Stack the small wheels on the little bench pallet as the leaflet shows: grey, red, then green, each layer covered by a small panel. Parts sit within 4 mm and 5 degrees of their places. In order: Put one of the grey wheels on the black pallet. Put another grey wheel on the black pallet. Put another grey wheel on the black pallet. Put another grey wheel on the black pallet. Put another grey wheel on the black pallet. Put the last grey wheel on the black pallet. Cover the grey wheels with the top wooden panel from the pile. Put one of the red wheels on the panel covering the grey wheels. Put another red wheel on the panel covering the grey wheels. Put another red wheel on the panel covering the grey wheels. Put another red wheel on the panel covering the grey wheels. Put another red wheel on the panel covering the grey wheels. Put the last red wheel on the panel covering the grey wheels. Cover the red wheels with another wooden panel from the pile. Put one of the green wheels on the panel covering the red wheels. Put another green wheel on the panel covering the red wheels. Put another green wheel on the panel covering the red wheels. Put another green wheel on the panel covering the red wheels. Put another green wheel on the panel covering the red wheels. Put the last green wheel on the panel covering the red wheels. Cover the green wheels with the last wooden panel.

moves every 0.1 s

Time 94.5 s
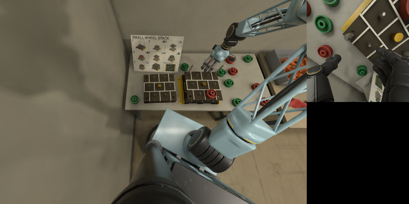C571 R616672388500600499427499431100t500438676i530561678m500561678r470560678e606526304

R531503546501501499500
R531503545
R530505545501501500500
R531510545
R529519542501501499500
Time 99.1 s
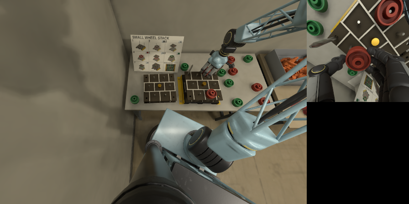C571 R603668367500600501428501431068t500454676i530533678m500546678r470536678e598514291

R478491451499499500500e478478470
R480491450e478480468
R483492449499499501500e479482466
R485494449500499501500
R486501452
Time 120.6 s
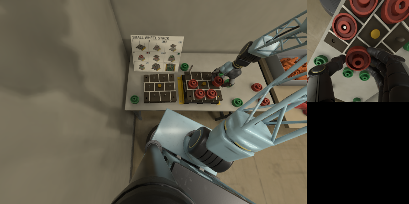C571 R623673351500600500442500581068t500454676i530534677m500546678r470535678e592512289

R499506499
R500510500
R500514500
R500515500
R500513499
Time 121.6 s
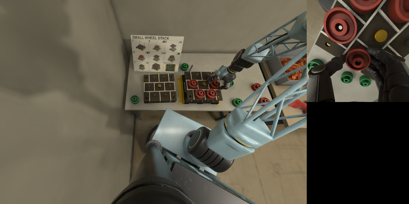C571 R623683351500600501442499581068t500454676i530534677m500546678r470535678e596516296

hold
R500500500t500518497i500494499m500486498r500492498
Rt500506499i500498499m500495499r500497499
R500500500t500499500i500500499m500501500r500501500
Ri500501500
Rt500499500i500501500m500501500r500501500
Ri500501500m500501500r500501500
Rt500497500i500503500m500503500r500503500
Rt500493500i500510500m500506500r500510500
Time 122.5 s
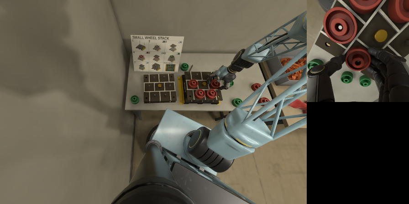C571 R623683351500600501442499581075t500451676i530537677m500549678r470539678e596516296

R500499500t500489500i500518500m500509500r500518500
R500490500t500489500i500518501m500511500r500517500
R501478500499500500500t500489500i500516501m500511500r500514500
R509467498i500510500r500508500
R519465496t500496500
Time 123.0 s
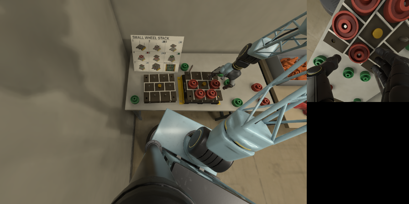C571 R626673350500600500442500581103t500437676i530559678m500563679r470559678e593512291

R534480493t500499500m500500499
R547499492t500501500m500498500
R553511495
R553515498m500498500
R552515501
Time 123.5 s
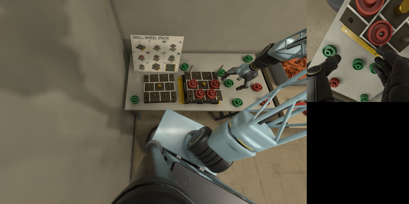C571 R651674348499600500442500581100t500438676i530561678m500561678r470560678e605516289

R553515503
R553515504501501499500
R552515504
R551515506
R552515506e527526510
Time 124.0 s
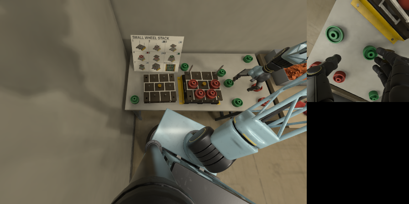C571 R679682351499600500443500582100t500438676i530561678m500560678r470560678e623528293

R552515506e527527510
R551514506e529529507
R552514506500501499500
R552515506
R552515506
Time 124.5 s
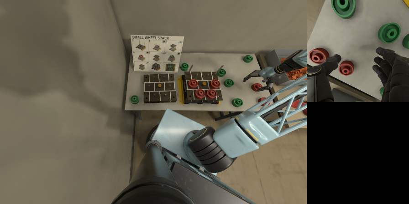C571 R708689354499600499443500582100t500438676i530561678m500560678r470560678e639545298

R551515505
R549514505
R545513506501501499500
R535510505
R524507502
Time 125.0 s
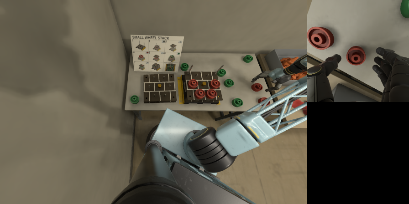C571 R731696357499600500444500583100t500438676i530561678m500560678r470560678e652565299

R511503501
R503500501
R500499501
hold
R500502500t500501500i500498500m500498500r500499500
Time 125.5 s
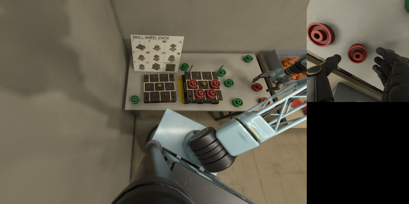C571 R733697357500600500444500583099t500438676i530561678m500560678r470560678e654567299

R501513501t500505500i500494500m500495500r500495500
R502525501t500508500i500491500m500491500r500492500
R501526500t500511500i500489500m500489500r500489500
R500517500500500499500t500509500i500489500m500489500r500489500
R499508500t500507500i500489500m500489500r500488500
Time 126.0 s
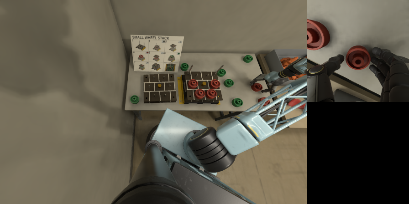C571 R733706358500600500444500583077t500448676i530547678m500548678r470548678e656573301

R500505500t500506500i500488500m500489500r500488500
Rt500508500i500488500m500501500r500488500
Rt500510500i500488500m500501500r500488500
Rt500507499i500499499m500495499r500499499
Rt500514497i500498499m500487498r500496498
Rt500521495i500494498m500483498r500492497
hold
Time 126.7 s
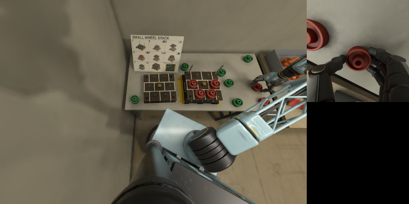C571 R734707357500600500444500583068t500455675i530535677m500546678r470536677e656574301

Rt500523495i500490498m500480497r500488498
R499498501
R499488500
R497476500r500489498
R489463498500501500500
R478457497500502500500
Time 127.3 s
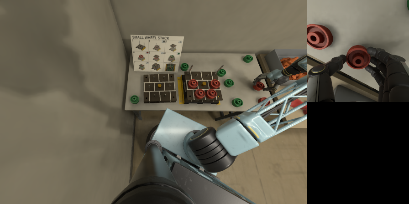C571 R730697357500600500445500583068t500455676i530534677m500546678r470535678e653567300

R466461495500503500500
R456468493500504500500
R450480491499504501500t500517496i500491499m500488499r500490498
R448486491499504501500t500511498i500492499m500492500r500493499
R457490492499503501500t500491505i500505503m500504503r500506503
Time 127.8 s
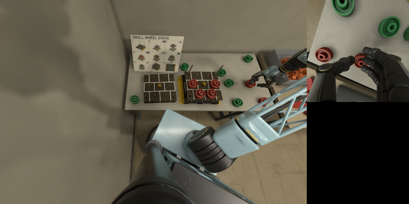C571 R706684353501600500451500587019t500481670i530521675m500523675r470521675e638543296

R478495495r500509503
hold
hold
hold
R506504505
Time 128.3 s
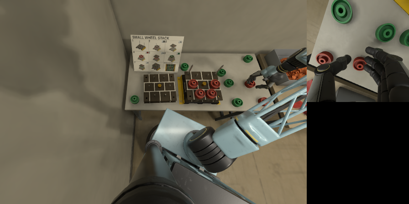C571 R703683352501600500451500587039t500468676i530530678m500530678r470530678e635540296

R514510510t500496500i500504500m500503500r500504500
R521516516500501500500t500492500i500507500m500507500r500507500
R525518519t500489500i500510500m500510500r500510500
R526520521501501500500t500488500i500511500m500511500r500511500
R526520520t500488500i500512500m500511500r500512500
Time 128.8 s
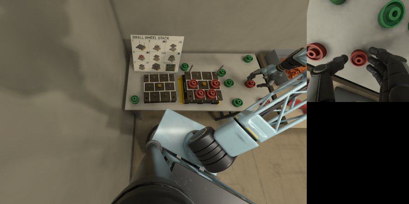C571 R715692362500600500452500588061t500457676i530541678m500541678r470541678e643554302

R521515516t500488500i500512500m500512500r500512500
R514510511t500488500i500512500m500512500r500512500
R507505506t500487500i500512500m500512500r500512500
Rt500488500i500511500m500511500r500510500
Rt500492500m500507500r500507500
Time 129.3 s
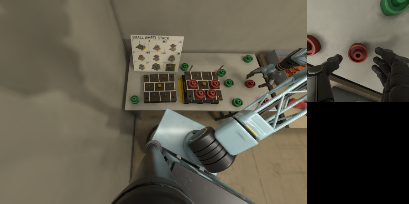C571 R720696366500600500452500588095t500440676i530558679m500558678r470558678e647563305

hold
hold
hold
R500513500t500503500i500499500m500499500r500499500
R500526500499501500500t500507500i500496500m500495500r500495500
R500527501t500510500i500492500m500492500r500492500
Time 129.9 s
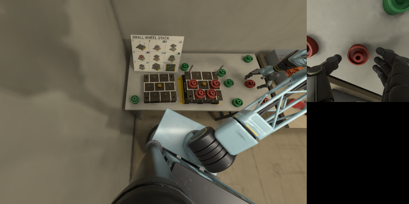C571 R721702366500600500453500588096t500440676i530560679m500559678r470559678e648566306

R500518501500500500500t500510500i500490500m500489500r500489500
R500508499i500489500m500488500r500488500
R500505499t500505500i500489500m500488500r500488500
Rt500506500i500488500m500488500r500488500
Rt500509500i500488500m500501500r500489500
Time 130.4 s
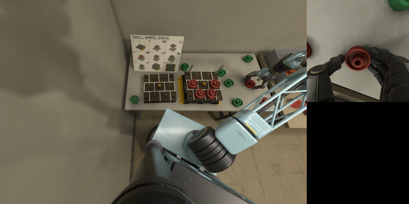C571 R720707366500600500453500588072t500450676i530544679m500546678r470542678e650570307

Rt500501500i500488500r500488500
Rt500503499i500499499m500497499r500499499
Rt500511498i500498499m500488499r500497499
Rt500521496i500495498m500486499r500492498
Rt500523495i500492498m500486498r500490498
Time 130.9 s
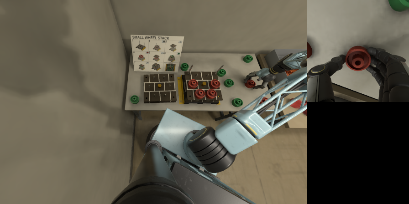C571 R720707366500600500453500588069t500454676i530535677m500546678r470537678e650570307

R500498500t500524495i500491498m500483498r500487497
R499489500
R498477500
R495463499500501500500m500482497
R489455497
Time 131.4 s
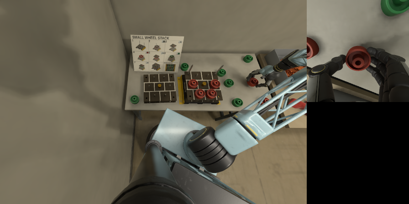C571 R719697365500600500454500589069t500455676i530534677m500546678r470537678e647564305

R479454494500502500500
R468458491500503500500
R460467489500503500500
R455475487499503500500
R451482486499503501500
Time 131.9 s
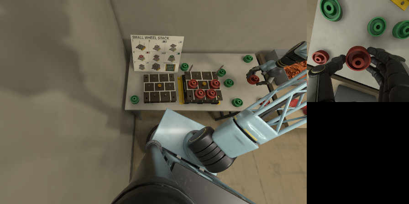C571 R699680360501600500458500591068t500455676i530534677m500546678r470537678e633541299

R450485486499503501500
R449487486500503501500
R449488486500503501500
R449488486499503501500
R450488486499503501500
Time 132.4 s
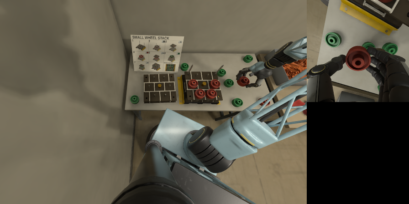C571 R672674352501600500464500593068t500455676i530534677m500546678r470537678e617525294

R450488486499503501500e467477491
R450488486500503501500
R449488486500503500500
R450487487499503500500
R449487491499503501500
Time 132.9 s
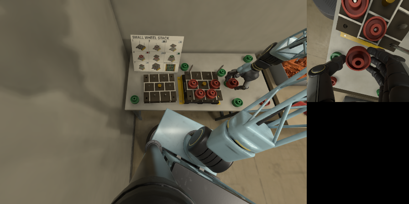C571 R644669345501600500469500595068t500454676i530534677m500546678r470537678e599513287

R448488496
R449488503500502501500
R450487510500503501500
R451487517499503501500
R454487523499503501500
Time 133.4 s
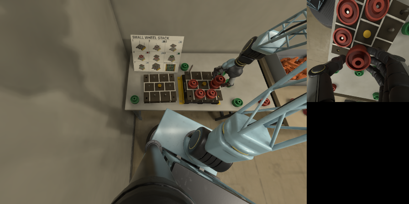C571 R617663349500600500474500597068t500454676i530534677m500546678r470537678e584507283

R457488529500503501500
R459490533500503500500
R461495535500503500500
R462501534500503501500
R467511530500502501500
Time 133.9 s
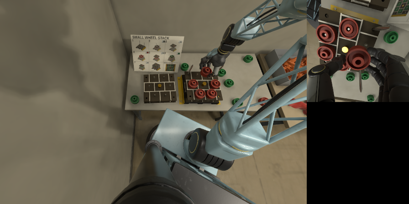C571 R596661367500600499480501598068t500455676i530534677m500546678r470535678e576508290

R473521524501502501500
R484524514501502500500
R494519505
R499509500
hold
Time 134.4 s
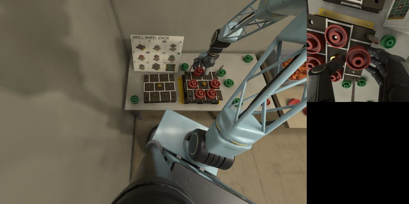C571 R590671372501600500482500598068t500455676i530534677m500546678r470535678e575513301

hold
hold
hold
R501503500501500500500
R502508500502500500500
R502513500502500500500
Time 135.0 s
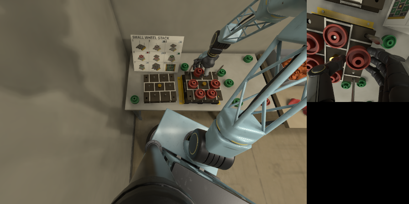C571 R590673372500600501482499598068t500455676i530534677m500546678r470535678e575514302

R500515500
R499515500
R500513499
R501508499
R500503499
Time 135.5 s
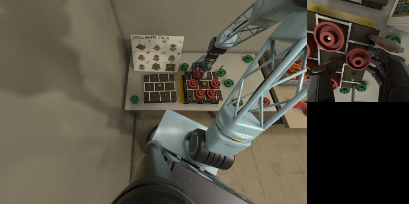C571 R590682372500600502482498598068t500455676i530534677m500546678r470535678e577518307

R500500500
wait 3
R500500500t500517497i500494499m500486498r500492499
R500501500t500506500i500498500m500495500r500497500
Rt500499500i500501500m500501500r500501500
hold
Ri500501500m500501500r500501500
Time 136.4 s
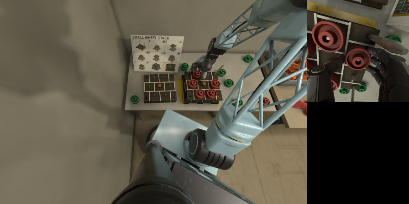C571 R590682373500600502482498598073t500452676i530536678m500548678r470537678e577518308

Rt500499500i500501500m500501500r500501500
Rt500498500i500503500m500503500r500503500
R500499499t500493500i500510500m500507500r500510500
R500489500499500500500t500489500i500519500m500509500r500518500
R503478500498500501500t500489500i500518500m500511500r500518500
R514470501t500489500i500515500m500511500r500514500
R528470502i500509500r500508500
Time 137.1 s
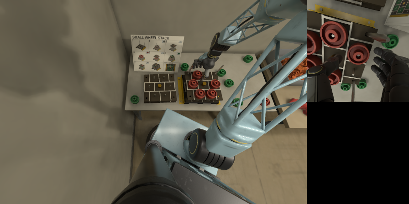C571 R593674372500600501482499598096t500441676i530556678m500560679r470556678e578515302

R542480503t500496500m500503499
R550492503t500499500
R555503503m500498500
R555508503m500498500
R554510503m500498500
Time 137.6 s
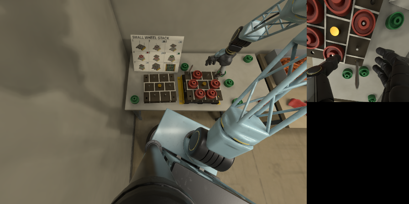C571 R619670374499600500482500598101t500438676i530560678m500562678r470560678e590517302

R554510503500501499500m500498500e524515511
R554510500e524515510
R553510498
R554511495
R553511491
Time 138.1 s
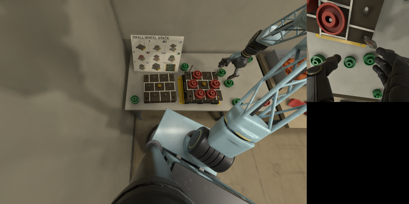C571 R648676374499600500483500598100t500438676i530560678m500561678r470560678e605526306

R551511486
R550510482
R549510478
R548510475
R546510472
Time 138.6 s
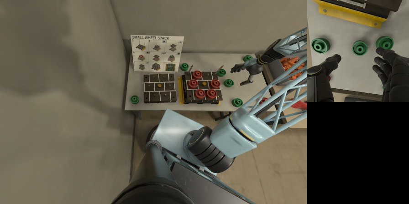C571 R675682364499600500483500598100t500438676i530560678m500561678r470560678e620533302

R545510470
R545510470
R545510470
R544511470
R544510471
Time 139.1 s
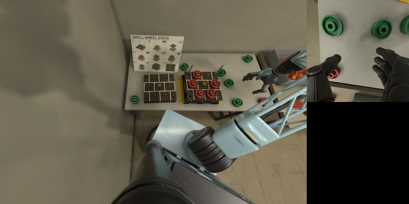C571 R700687348499600500483500598100t500438676i530560678m500561678r470560678e635540295

R545510471
R545510470
R545510470
R544510470e522519488
R542510472
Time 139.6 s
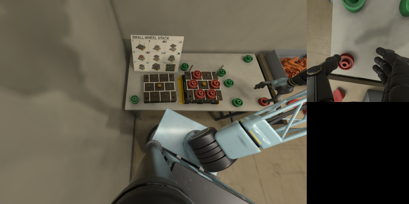C571 R724693332499600500483500598100t500438676i530560678m500561678r470560678e649550287

R539510474
R531507479
R521504486
R510502494
hold
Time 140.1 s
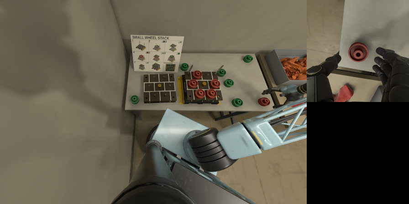C571 R739696322499600500483500598100t500438676i530560678m500561678r470560678e657558282

R500500500
hold
R499502500t500501500i500498500m500498500r500498500
R497513501t500505500i500494500m500495500r500495500
R495525501t500508500i500491500m500491500r500491500
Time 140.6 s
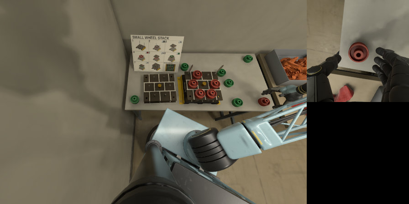C571 R738698323500600500483500598097t500438676i530559678m500559678r470558678e658559283

R497525501t500511500i500489500m500489500r500489500
R499517500500500499500t500509500i500489500m500489500r500489500
R499509500t500507500i500488500m500489500r500489500
R500505500t500506500i500488500m500488500r500488500
R500502500t500508500i500488500m500501500r500488500
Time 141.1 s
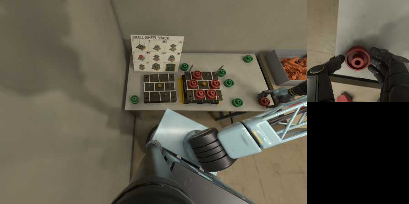C571 R738707323500600500483500598072t500450676i530542678m500545678r470542678e659563284

Rt500510500i500489500m500502500r500488500
Rt500507499i500499499m500495499r500499499
Rt500514497i500498499m500487498r500496498
Rt500521495i500494498m500483498r500492497
hold
Rt500523495i500491498m500481497r500488498
R500498500
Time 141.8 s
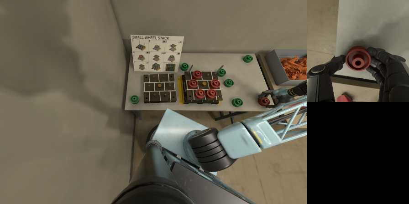C571 R738707323500600500483500598068t500454676i530534677m500546678r470537677e659563284

R500489500
R499478501r500489498
R496464502500501500500
R490455504500502500500
R482452508500503500500
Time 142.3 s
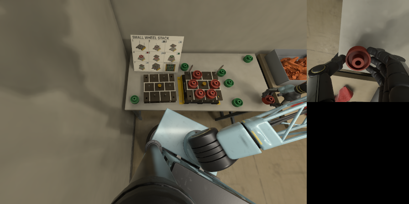C571 R735695323500600500484500599068t500454676i530534677m500546678r470536678e654554283

R473455511500503500500
R466462514500503500500
R461469516500503500500
R456475518499503501500
R454479519499503501500
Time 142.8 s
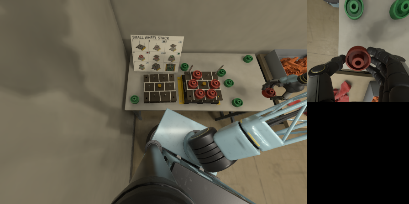C571 R716676331501600500490500600068t500454676i530534677m500546678r470536678e638536284

R454481519500503501500
R454481518500503501500
R453482518
R453482519500502500500
R453482519500503500500
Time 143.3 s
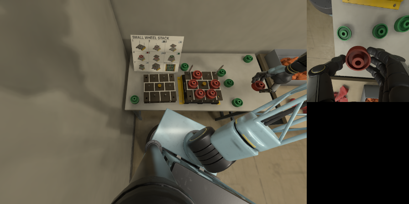C571 R691668341501600500495500600068t500454676i530534677m500546678r470536678e622524287

R454481519500504501500
R454482519500503501500
R454482519500503501500
R453482519499503501500
R453482519499503501500
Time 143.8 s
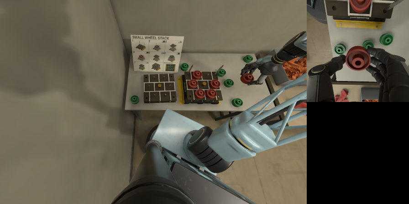C571 R666659351501600500502500600068t500454676i530534677m500546678r470536678e605516287

R454482519500503500500
R454482518500503500500
R453481518500503501500
R453482519500503501500
R454483519500502501500
